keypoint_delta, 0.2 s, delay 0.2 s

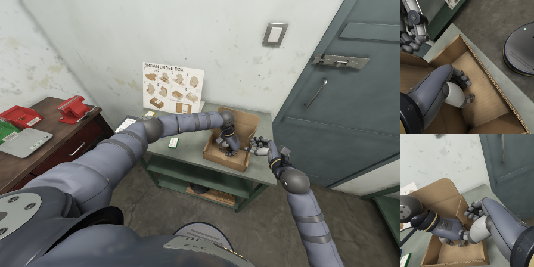R 224 489 346, -65 50 58, 66 -1 75, 40, tips 15 19 124, 21 75 126, 4 75 125, -12 75 121, -28 77 109. L 132 613 387, -31 94 13, -87 -34 37, 21, tips 15 -27 125, 21 -62 125, 4 -64 125, -12 -67 122, -27 -68 109. Base. Head 15 50. Camera 1474, 0 76 64, 100 0 0

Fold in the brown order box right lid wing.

R453502520535499550548499522t500499499i501497500m500500500l500500500 L499508502487495504507504495t500500500i500484503m500491503l500500500 B500500500
